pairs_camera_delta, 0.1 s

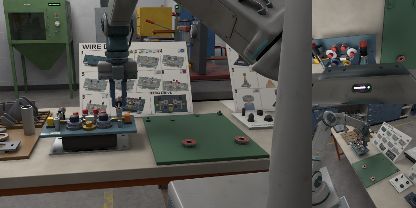R -111 -6 934, 0 96 27, 99 -4 13, 19. Base. Camera 358, -1 -96 -27

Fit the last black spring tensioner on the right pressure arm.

position x=-1 y=+0 z=+1 rotation rx=+0.0 ry=-0.1 rz=+0.0 grip=-8 | base forward=+0 left=+0 turn_left=+0.0
